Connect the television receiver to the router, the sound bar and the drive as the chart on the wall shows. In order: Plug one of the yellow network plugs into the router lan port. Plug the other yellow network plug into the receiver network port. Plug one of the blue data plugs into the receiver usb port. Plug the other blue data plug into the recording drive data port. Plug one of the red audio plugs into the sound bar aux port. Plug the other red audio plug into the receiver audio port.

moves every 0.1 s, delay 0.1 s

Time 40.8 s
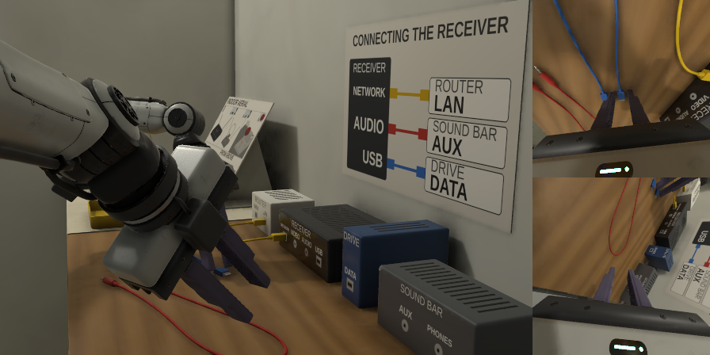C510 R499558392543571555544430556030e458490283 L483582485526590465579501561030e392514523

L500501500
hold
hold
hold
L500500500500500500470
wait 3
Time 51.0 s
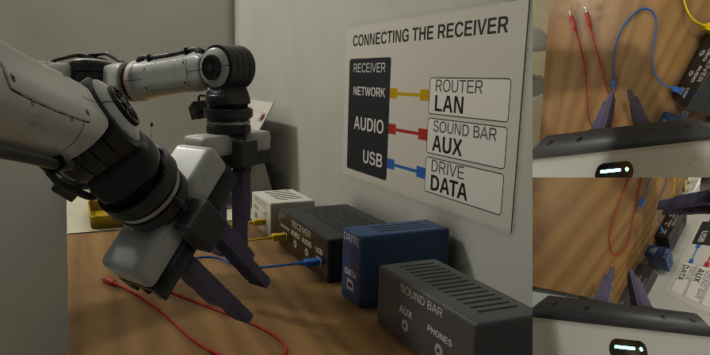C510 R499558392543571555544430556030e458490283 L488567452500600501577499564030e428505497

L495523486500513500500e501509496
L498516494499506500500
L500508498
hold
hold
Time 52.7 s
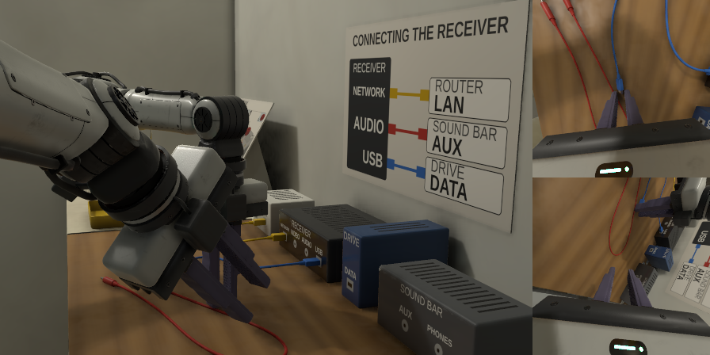C510 R499558392543571555544430556030e458490283 L486582448500600500584500554017e428512495

hold
hold
hold
L500500500500500500483
hold
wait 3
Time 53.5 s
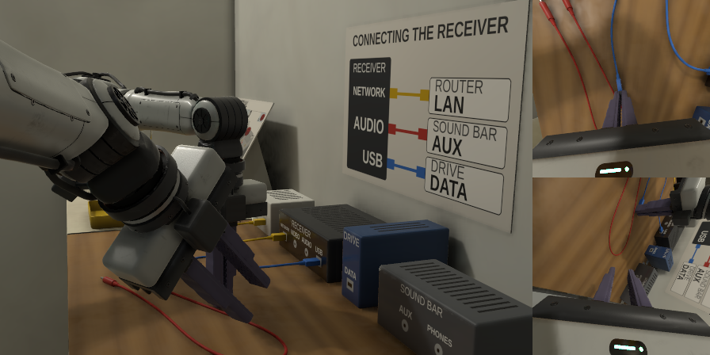C510 R499558392543571555544430556030e458490283 L486582448500600500584500554003e428512495

hold
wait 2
L500494500
L500486500
L501475501500498501500
R500500501 L501469502498495503500
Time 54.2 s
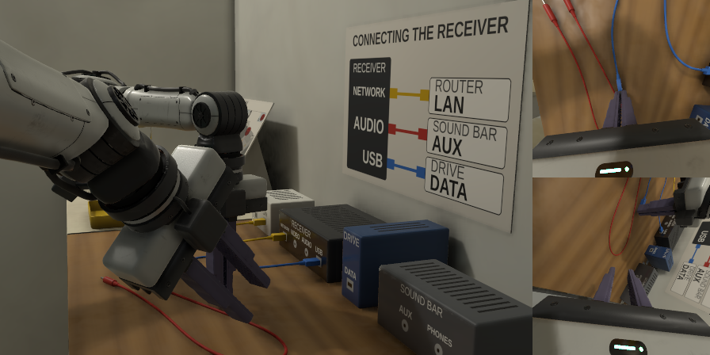C510 R499558392543571555544430556030e458490283 L486578448500600500584500555003e428510495

R499500505499498499500 L501472503496488506500
R497501512498496497500 L501480506493481508500
R495502524497493495500 L504490508490476510500
R493502536496490492500 L506497511488473511500
R491502547495488490500 L507500511486472509500e494506507
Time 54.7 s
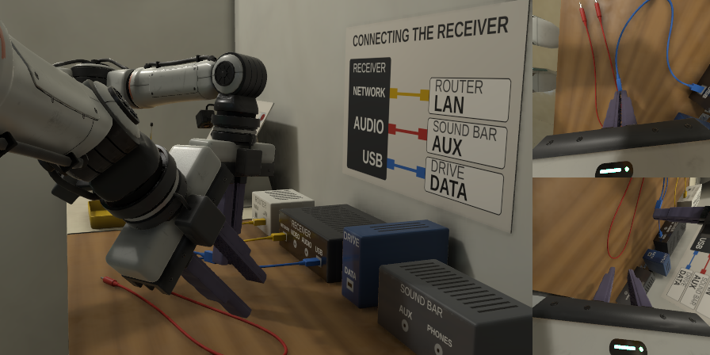C510 R497558400543570556535429562030e466490292 L487567451488598485561519577003e429508495

R488502555496487490500e533498552 L508500511485471507500e490505513
R487502558497486489500e528500556 L509499511484471506500e487510514
R487502559498486489500e523504556 L511498511484471504500e484514516
R488501559500486489500e517507554 L511499511484472502500e479515520
R488501557501487488500e512509550 L512499512484472501500
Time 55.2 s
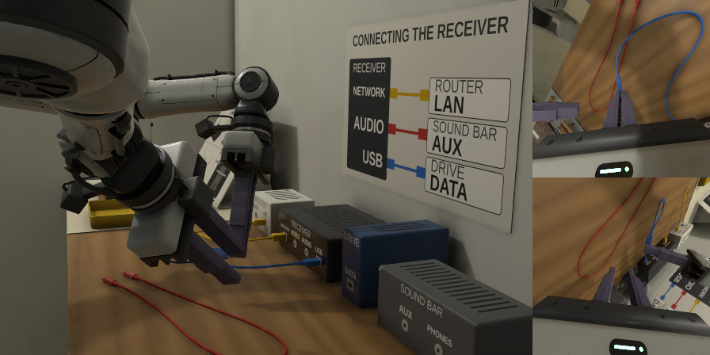C510 R491559430542566563504430571030e480491322 L492566457494587452511549587003e421513503

R489501550502487489500e507510540 L512498511484473499500
R491501540502488491500e503510531 L511497509485475497500
R496502529502492493500e502507520 L508498506489481497500
R500504521502495496500e501508515 L505498503493489498500
R505510519 L502500501496495499500
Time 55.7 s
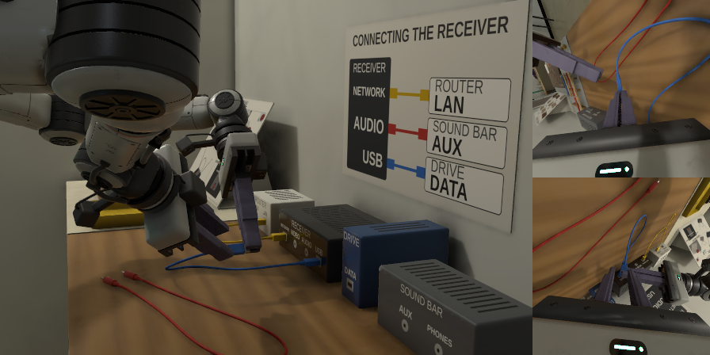C510 R487560453539557572478430567030e482495338 L498566462521572434478569569003e408521512

R509513519 L501500501
R509512516
R506509511
R503504505
hold
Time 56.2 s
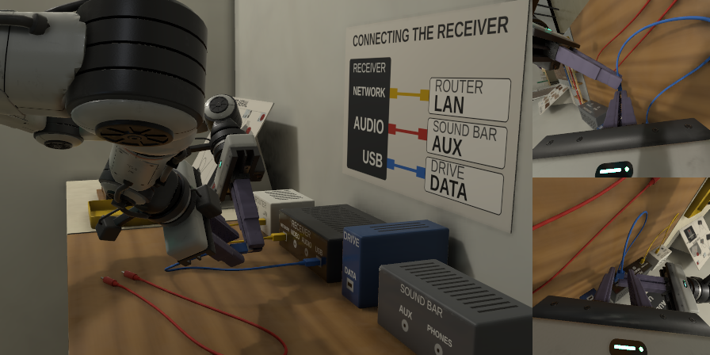C510 R490566461538557573477429567030e482499344 L498565462524570433477571567003e407521513

R500500500
hold
hold
R500500500500500499470
hold
R500500500500500500500
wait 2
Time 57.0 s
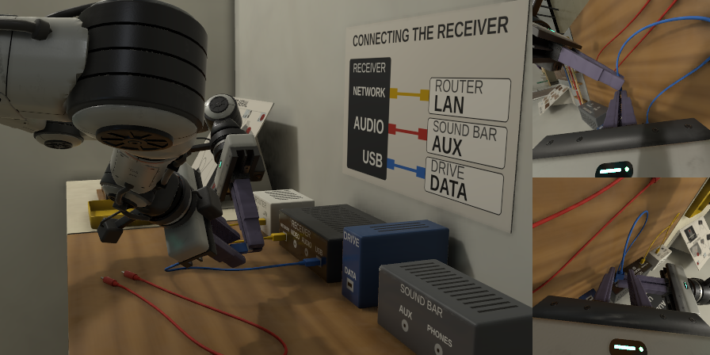C510 R490566461539556573477429567016e482500345 L498565462524571433477571567003e407521512

hold
hold
hold
L500500500500500500527
hold
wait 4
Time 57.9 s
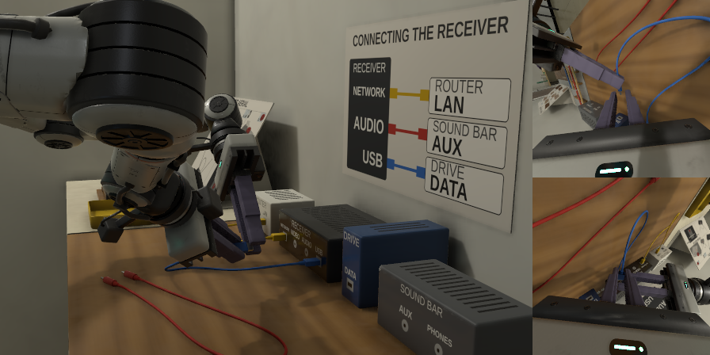C510 R491566461539556573477429567015e482500345 L498565462524571433477571567030e407521512

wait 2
L499497503
R500501499499500500500 L497492507
R504501498496500499500 L494486513
R510502496492500497500 L491483517
R519504492485500495500 L486485517
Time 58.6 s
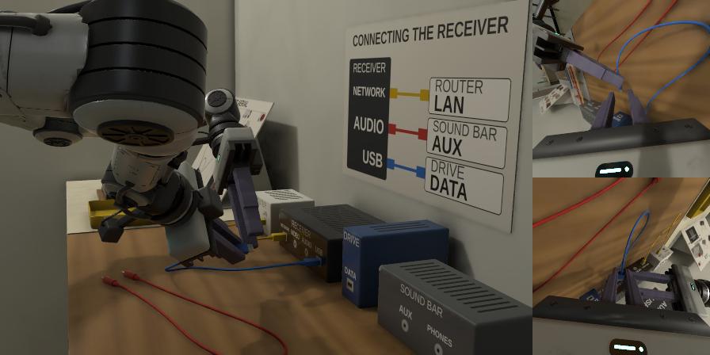C510 R492566461539559571476432569015e482496346 L496561466524571433477571567030e405519515

R528506487478500492500 L479490515
R538505483473500491500 L469496514
R544505481471500490500 L460499514
R542505482472501490500e487482533 L452499515
R536507484475501491500e490500530 L448500516
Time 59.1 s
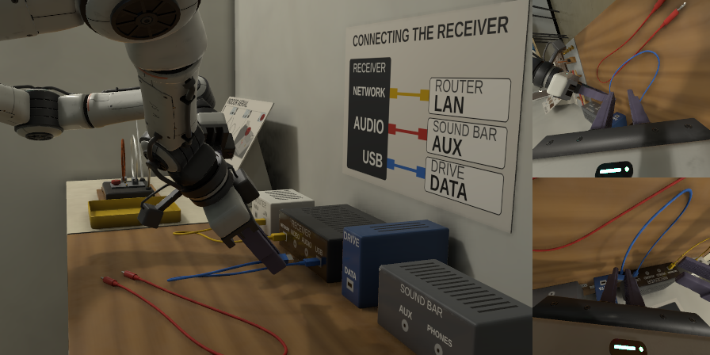C510 R511569453550576541467473591015e476478363 L480557474524571434477571567030e386518524

R530514489481500494500 L446500516
R525519496487500496500e496521519 L448500516
R517518500e500524510 L455499514
R509513501498500499500e502520502 L463499511
R504506501e501509500 L475500507
